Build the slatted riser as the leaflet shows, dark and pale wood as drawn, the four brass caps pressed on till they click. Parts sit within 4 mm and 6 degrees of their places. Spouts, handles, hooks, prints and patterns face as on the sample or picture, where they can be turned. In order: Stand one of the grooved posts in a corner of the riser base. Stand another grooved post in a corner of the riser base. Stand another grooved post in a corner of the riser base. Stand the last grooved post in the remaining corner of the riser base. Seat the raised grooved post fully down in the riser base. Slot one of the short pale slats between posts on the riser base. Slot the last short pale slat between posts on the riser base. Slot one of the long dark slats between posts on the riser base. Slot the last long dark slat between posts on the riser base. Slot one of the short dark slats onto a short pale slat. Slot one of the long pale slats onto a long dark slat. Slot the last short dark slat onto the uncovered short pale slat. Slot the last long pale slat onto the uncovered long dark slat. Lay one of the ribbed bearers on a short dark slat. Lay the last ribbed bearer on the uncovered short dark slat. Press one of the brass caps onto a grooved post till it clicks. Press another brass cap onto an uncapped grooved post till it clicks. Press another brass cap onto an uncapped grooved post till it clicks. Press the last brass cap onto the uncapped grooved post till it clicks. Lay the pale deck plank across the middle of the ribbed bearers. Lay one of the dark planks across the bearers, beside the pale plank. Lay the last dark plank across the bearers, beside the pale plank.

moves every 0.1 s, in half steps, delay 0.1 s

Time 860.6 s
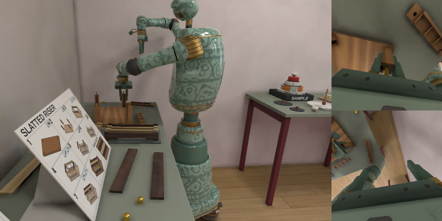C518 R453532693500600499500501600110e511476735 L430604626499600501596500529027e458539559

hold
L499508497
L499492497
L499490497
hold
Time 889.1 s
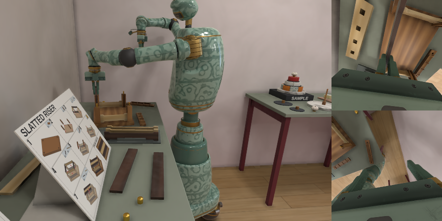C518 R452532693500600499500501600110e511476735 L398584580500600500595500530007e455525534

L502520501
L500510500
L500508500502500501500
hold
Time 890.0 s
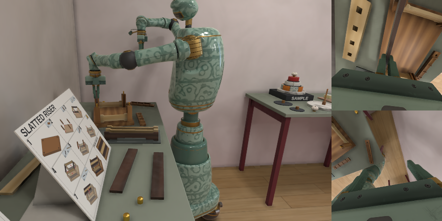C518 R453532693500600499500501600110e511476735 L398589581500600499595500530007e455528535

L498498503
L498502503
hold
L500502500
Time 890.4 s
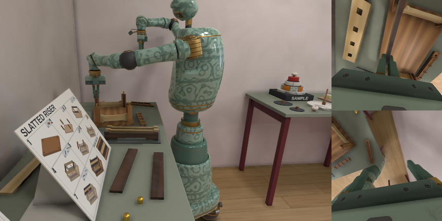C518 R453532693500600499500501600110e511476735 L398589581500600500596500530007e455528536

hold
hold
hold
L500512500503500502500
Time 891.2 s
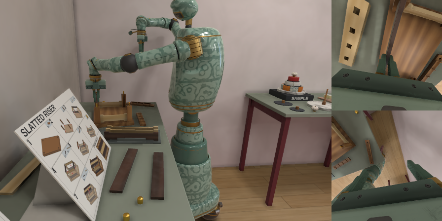C518 R453532693500600499500501600110e511476735 L398597581499600503596500530007e456532535

L500560500
L501546498
L501530498
L500516500
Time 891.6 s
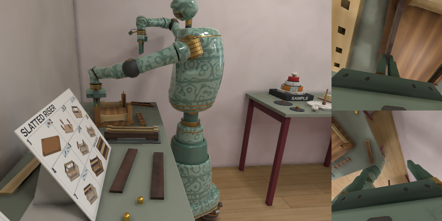C518 R453532693500600499500501600110e511476735 L398608581499600503596500530007e457538539

L500508500500500500528
hold
hold
hold
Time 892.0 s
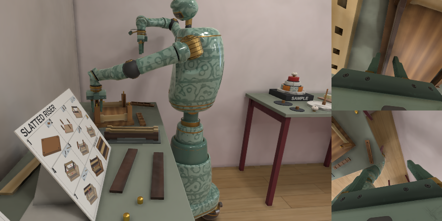C518 R452532693500600499500501600110e511476735 L398610581499600503596500530035e458539540

hold
hold
L501484498498500499500
L504466498495500497500
L513442489497494498500
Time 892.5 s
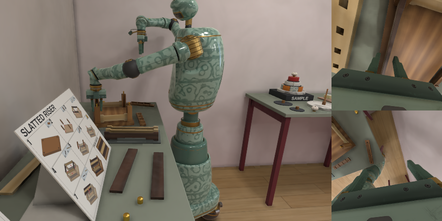C518 R452532693500600499500501600110e511476735 L398608581499600502596500529035e458539540

L525428480498488499500
L545444461500476500500e507466414
L564468444500468500500
L573484436501462498500
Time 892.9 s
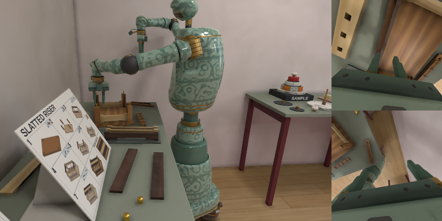C518 R452532693500600499500501600110e511476735 L405596575499600500591501541035e458532528

L573490436501462498500
L573494433499462497500
L571494432499462497500
L567492430501462498500
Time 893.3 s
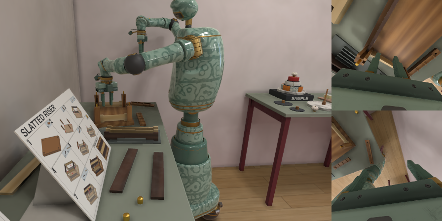C518 R452532693500600499500501600110e511476735 L420594561499600500576501565035e466529507

L565492427501462498500
L561494425501462498500
L558494423501462498500
L556494419499462497500
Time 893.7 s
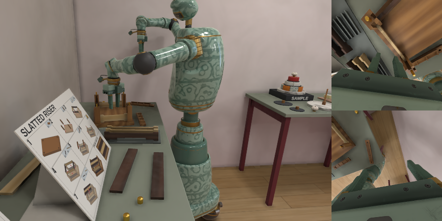C518 R452532693500600499500501600110e511476735 L433592545498600500556501583035e478526491

L554494418499462497500
L550494416501462498500
L547492414501462498500
L542492414499462497500
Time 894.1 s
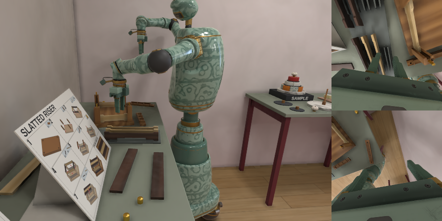C518 R452532693500600499500501600110e511476735 L444591528499600501530500595035e494522479

L540492414498462499500
L536494421500466500500
L532496428500470500500
L522500446500476500500
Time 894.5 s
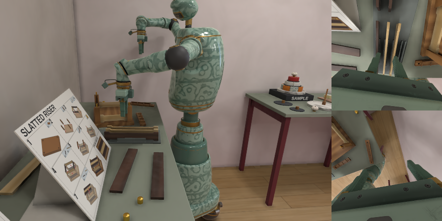C518 R453532693500600499500501600110e511476735 L452590510499600501504499600035e510518472

L515502462498484499500
L508504482498492499500
L504504493
L501502498
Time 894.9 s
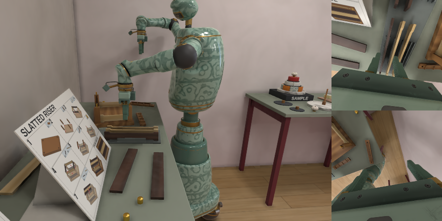C518 R452532693500600499500501600110e511476735 L454591503500600500493500600035e517516470

L500500500500500500500
L500500500
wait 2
L509510500
L518524501
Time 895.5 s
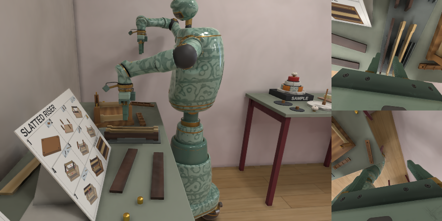C518 R452532693500600499500501600110e511476735 L454591503500600500493500600035e517516470

L527546501
L531562502
L523568499
L512568500
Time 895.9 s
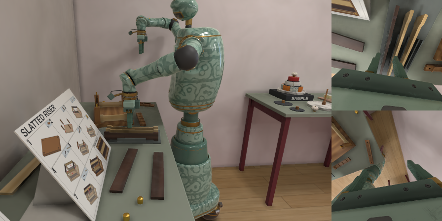C518 R453532693500600499500501600110e511476735 L460602503500600500493500600035e518517470

L503556499
L500540500
L502522501
L500508500
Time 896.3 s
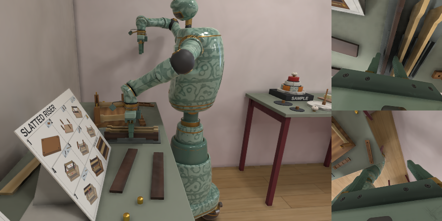C518 R452532693500600499500501600110e511476735 L461613503500600500493500600035e515521471

L500502500
hold
L502498501500500500465
hold
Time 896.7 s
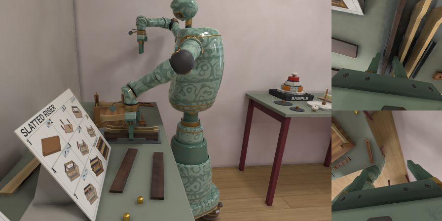C518 R452532693500600499500501600110e511476735 L461614503500600500493500600035e515521471

hold
L500500500
hold
hold
L500484500
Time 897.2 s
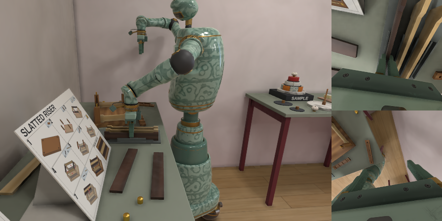C518 R453532693500600499500501600110e511476735 L461614503500600500493500600007e515521471

L499464502
L499436511500504500500
L495418525500510500500
L486426552500522500500
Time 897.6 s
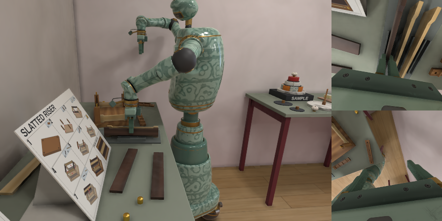C518 R452532693500600499500501600110e511476735 L460606504499600500494500600007e517519470

L481446577500534500500
L478460591501540498500e436506516
L477466593501540498500e428508521
L477468593500538500500e425510526
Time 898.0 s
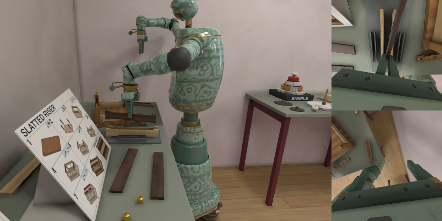C518 R453532693500600499500501600110e511476735 L457593519500600500517500599007e510519472

L479468594500540500500
L477466593500540500500
L479468594502538501500
L479468594502538501500
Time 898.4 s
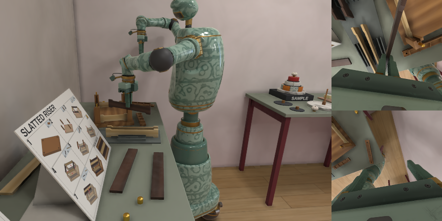C518 R453532693500600499500501600110e511476735 L452586539500600500545500589007e493521479

L477466593502540501500
L477466593500540500500
L477468593500540500500
L477468593500540500500
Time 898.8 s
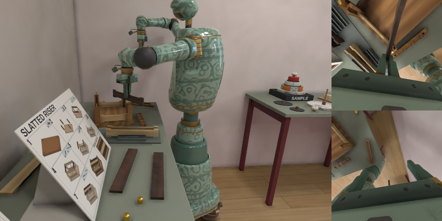C518 R452532693500600499500501600110e511476735 L447579559500600500569500572007e476520492

L478468591502538501500
L478466591502538501500
L480472592502540501500
L481496581502534501500
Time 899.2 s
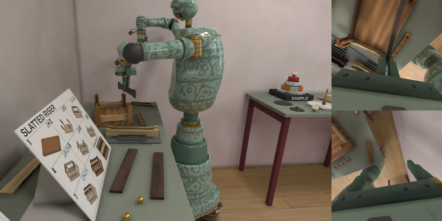C518 R452532693500600499500501600110e511476735 L442572579500600500587500549007e463517509

L485524563502526501500
L491540536500516500500
L498540512
L502528501502502501500
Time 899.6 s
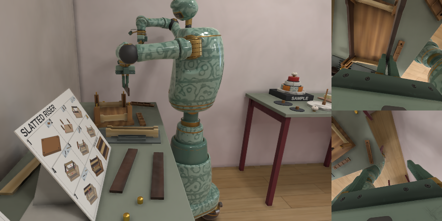C518 R452532693500600499500501600110e511476735 L439575593500600500595500530007e457520522

L501512498
hold
hold
hold
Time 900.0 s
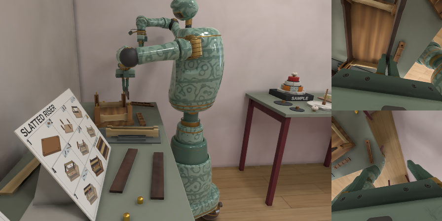C518 R452532693500600499500501600110e511476735 L439579593500600501596500529007e458523522

L504510500
L507524500
L505532499
L501534498
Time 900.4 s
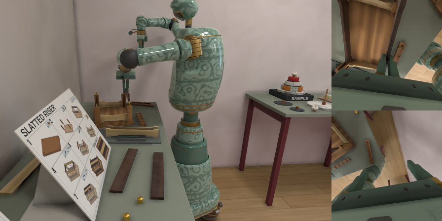C518 R452532693500600499500501600110e511476735 L440583593500600501596500529007e458525522

L500530500
L502520501
L502510501499500502500
L501506498
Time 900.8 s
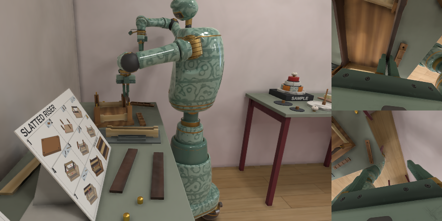C518 R452532693500600499500501600110e511476735 L440588593500600501596500529007e459529522

hold
hold
hold
L500512500
L500528500e505526503
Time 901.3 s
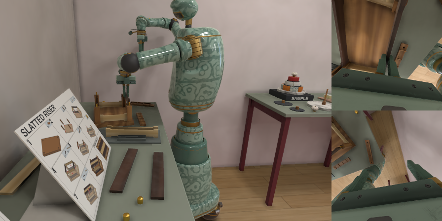C518 R452532693500600499500501600110e511476735 L440589593499600500596501529007e459530522

L500548500e510538506
L501562498e513544505
L501566498500500500500
L501560498
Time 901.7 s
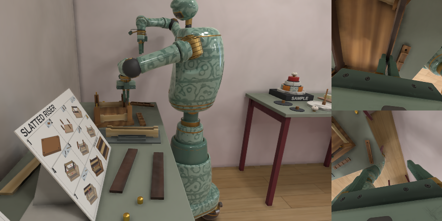C518 R452532693500600499500501600110e511476735 L440598593499600500596501529007e461537523

L500546500
L500532500
L500516500
L500506500500500500528
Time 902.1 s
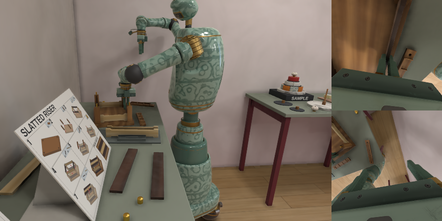C518 R453532693500600499500501600110e511476735 L440609593500600500596500529007e463543524

L500502500
hold
hold
hold
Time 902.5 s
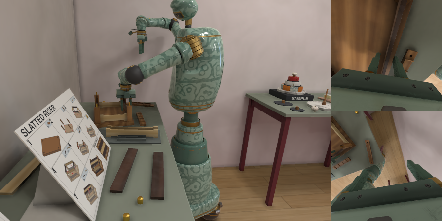C518 R452532693500600499500501600110e511476735 L439610593500600500596500529035e463544525

hold
L503484499
L501466498
L504440489500496500500
L508426474500488500500
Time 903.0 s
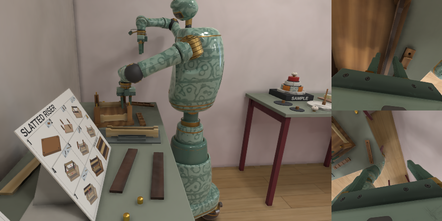C518 R452532693500600499500501600110e511476735 L440605593500600500595500530035e462542524

L508446445500478500500
L503476419500468500500
L489494406501462498500
L471498405499462497500
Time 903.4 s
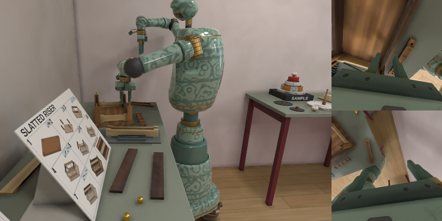C518 R453532693500600499500501600110e511476735 L440596580499600500588501547035e464534513

L461498406498462499500
L456498408499462502500
L455498410500462500500
L456498408498464499500
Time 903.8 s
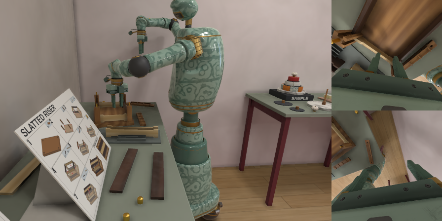C518 R452532693500600499500501600110e511476735 L432596560499600500571500570035e471531500

L455498410498464499500
L453498409499462502500
L453498409499462502500
L456498408499462502500
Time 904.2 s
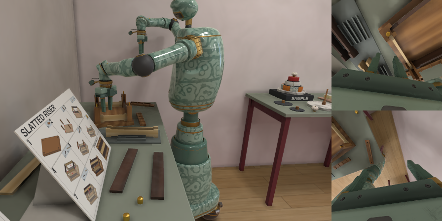C518 R452532693500600499500501600110e511476735 L422595540500600500549500587035e476529494

L454498407500462500500
L454498407500462500500
L455498410499464502500
L456498412497464501500
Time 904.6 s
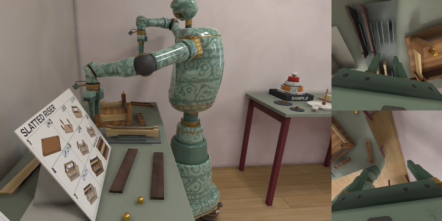C518 R452532693500600499500501600110e511476735 L412595520500600501523499597035e478528492

L457500418497466501500
L462500425499468502500
L471504442499476502500
L481506461497486501500
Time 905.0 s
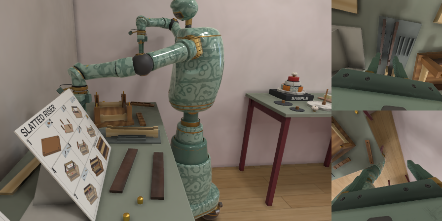C518 R452532693500600499500501600110e511476735 L403595503500600501498499600035e475528494

L489506482497492501500
L496504495
L500502500500500500500
hold
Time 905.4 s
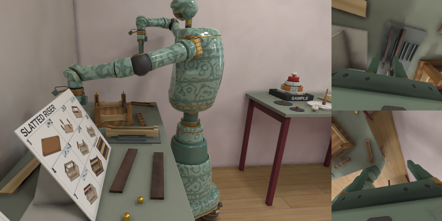C518 R452532693500600499500501600110e511476735 L401596499500600500493500600035e473528497

hold
L500514500
L500530500
L499550502
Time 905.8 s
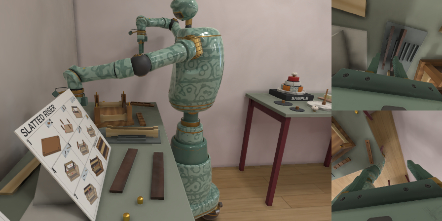C518 R453532693500600499500501600110e511476735 L401599499500600500493500600035e472529498

L499562502
L502558501
L502542501
L500524500
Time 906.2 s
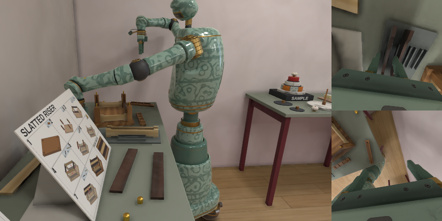C518 R452532693500600499500501600110e511476735 L401610499500600500493500600035e471535502

L500510500
L500502500
hold
hold
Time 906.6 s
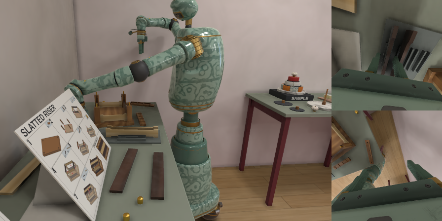C518 R452532693500600499500501600110e511476735 L401613499500600500493500600035e470536504

L500498500502500501464
hold
hold
hold
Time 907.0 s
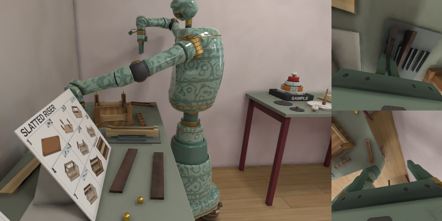C518 R452532693500600499500501600110e511476735 L400613499500600501493499600007e470537504

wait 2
L502484501
L503466502
L508440514500498500500
L514424531500496500500
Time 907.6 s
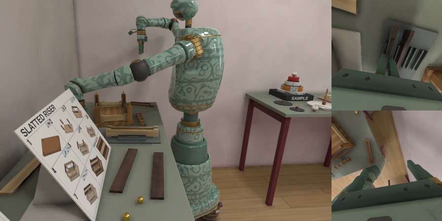C518 R452532693500600499500501600110e511476735 L401609500499600501493499600007e471535502

L527428557500494500500
L542446579501490498500e523468465
L547454591501488498500
L548456594501488498500
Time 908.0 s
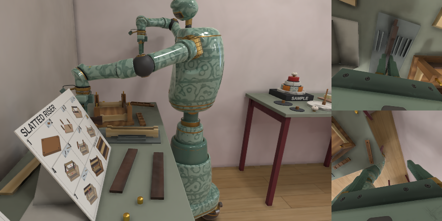C518 R453532693500600499500501600110e511476735 L406595511499600500488500599007e476528493

L549456595501490498500
L549458595503490499500
L547458596503488499500
L547458596501488498500
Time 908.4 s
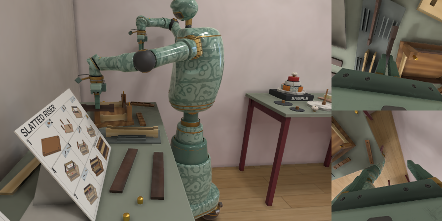C518 R452532693500600499500501600110e511476735 L416586531499600500480500598007e478523491

L545462590501490498500
L539468580501490498500
L530480561501492498500
L520492541
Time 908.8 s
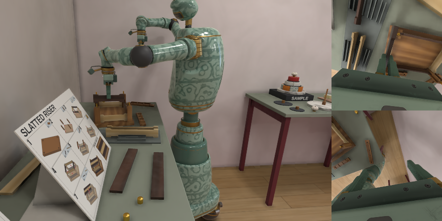C518 R452532693500600499500501600110e511476735 L425578549499600500472500596007e474519494

L510502522501498498500
L505504507
L502504501
hold
